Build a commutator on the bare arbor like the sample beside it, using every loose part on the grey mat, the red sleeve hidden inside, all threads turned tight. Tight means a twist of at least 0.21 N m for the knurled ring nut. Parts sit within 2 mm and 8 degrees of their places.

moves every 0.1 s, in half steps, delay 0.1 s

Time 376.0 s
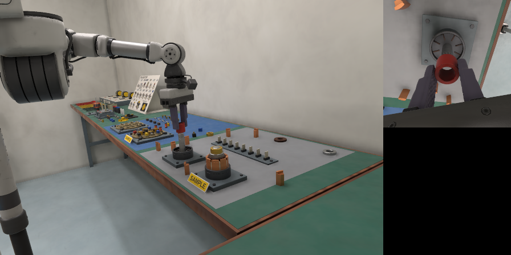C513 R488550459501600501436501423030e399475467

R502512500
R500514500
R500520500
R500532500
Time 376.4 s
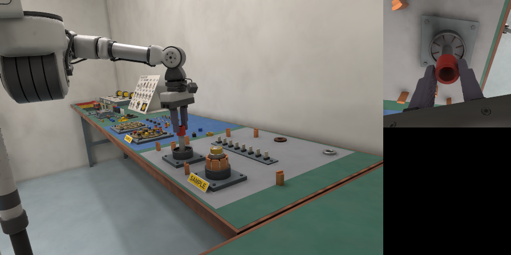C513 R488552459500600501436501423030e400476467

R500540500
R500544500
R500542500
R500534500
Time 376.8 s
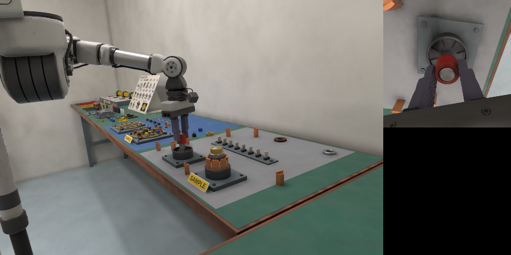C513 R488560459500600501436501423030e401480468

R500524500
R500514500
R500510500
hold
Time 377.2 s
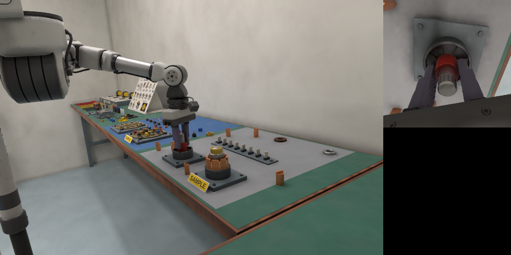C513 R488566459500600501436501423030e402483469

hold
hold
R500500500500500500510
hold
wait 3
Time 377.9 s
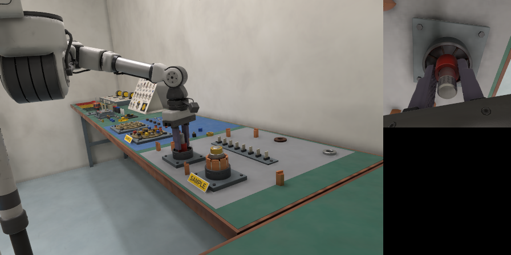C513 R488567459501600501436501423035e402483469

hold
R500494500
R500482500
R500466500
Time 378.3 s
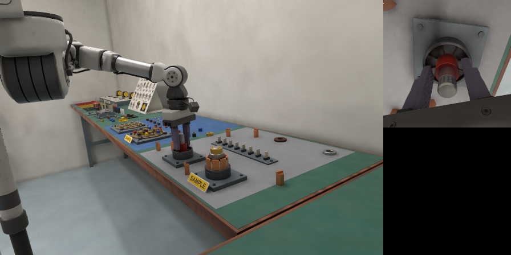C513 R488566459501600501436501423040e402483469

R500454500
R500444500
R500438500
R490440510498500500494
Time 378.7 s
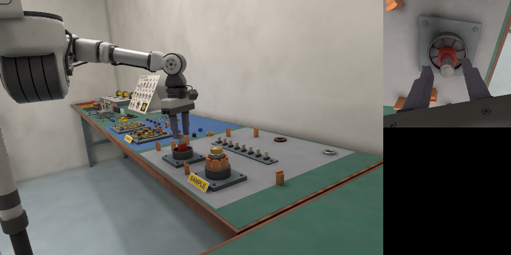C513 R488555459501600501436501423040e400478468

R472450531498504500500
R451472558500510500500
R433502579500518502500
R425530590500522502494
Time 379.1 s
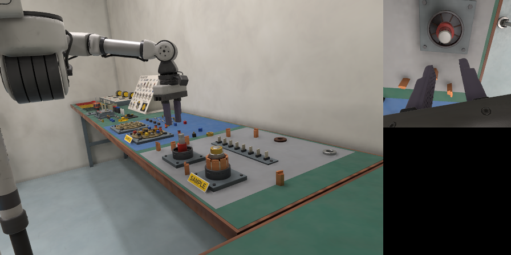C513 R480547467501600500432501427034e393474464

R423550589500522500500
R433562577500520500494
R448568560500516500500
R466560541502512500500
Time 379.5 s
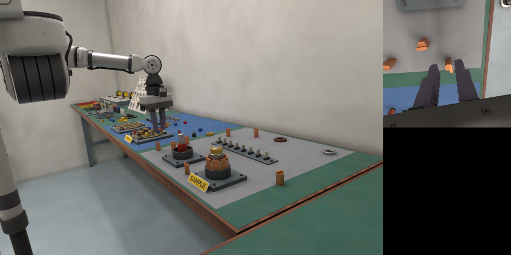C513 R464559486501600500421500439022e379484460

R482544521
R495526507
hold
R500502500500500500497
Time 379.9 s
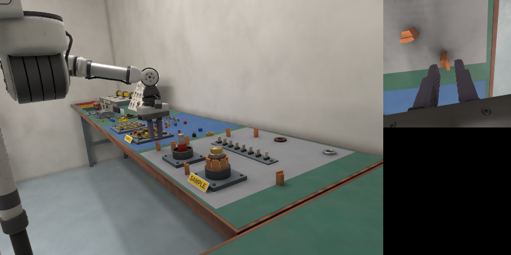C513 R462566489500600500419501441022e378487461

R500498500500500500497
hold
R500500500
hold
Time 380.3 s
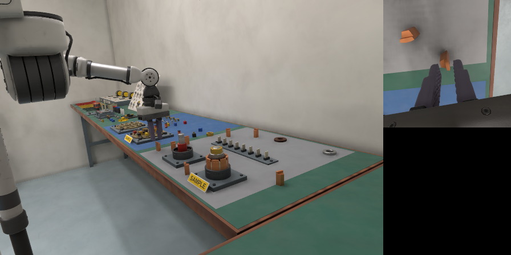C513 R462566489500600500419501441019e378487460

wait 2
R500506500
R500514500
R500518500500498500500
R500516500500498500481
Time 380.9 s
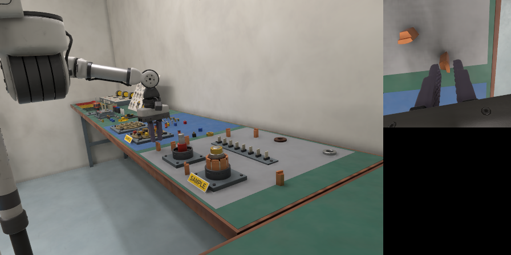C513 R462568489500600500419501441019e379488461

hold
R500502500
hold
hold
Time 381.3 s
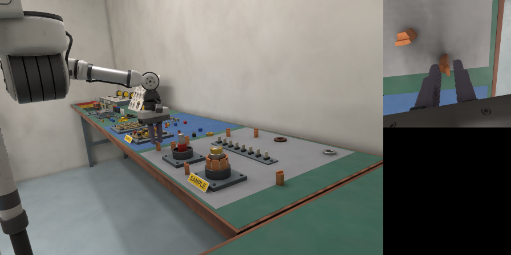C513 R462569489500600500420501440014e379489461

hold
hold
R500492500
R500482498
R503458494500496500500
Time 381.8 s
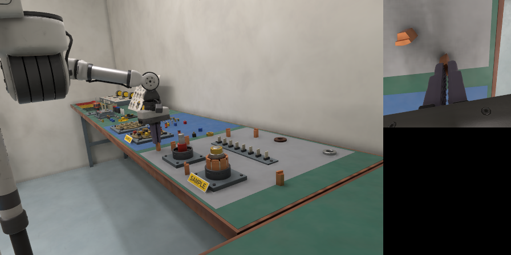C513 R462569489500600500420501440005e379489461

R508436489500490500500
R520414471500480500500
R532404447500470500500
R544408427500460500500
